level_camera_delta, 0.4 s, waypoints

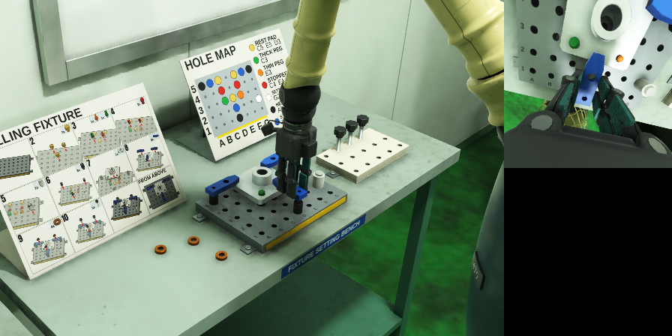R 118 822 1261, 0 100 1, 71 0 71, 28. Camera 913, 2 53 85, 100 -3 0

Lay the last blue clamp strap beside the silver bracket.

R501501499500500500474
